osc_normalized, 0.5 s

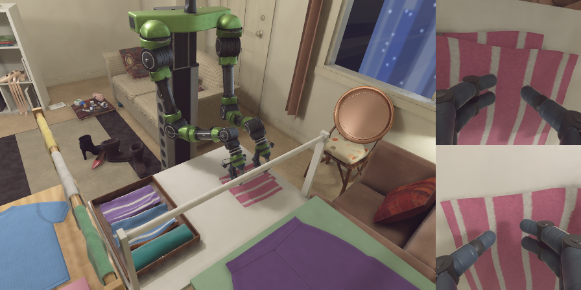R 601 -65 65, 14 0 -99, -99 8 -14, 28, tips 0 -23 146, 12 22 147, -12 22 146. L 608 96 64, 14 0 -99, 99 1 14, 27, tips 0 23 145, 12 -22 147, -12 -22 146. Base. Camera 1304 -770 1004, -63 50 -59, 60 80 5

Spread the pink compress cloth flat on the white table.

[0.465, -0.044, -0.040, 0.000, 0.164, 0.000, 0.56, 0.000, 0.000, 0.000, 0.000, 0.000, 0.000, 0.000, 0.000, 0.000, 0.483, -0.034, -0.041, 0.009, 0.168, -0.001, 0.57, 0.000, 0.000, 0.000, 0.000, 0.000, 0.000, 0.000, 0.000, 0.000, 0.000, 0.000, 0.000]
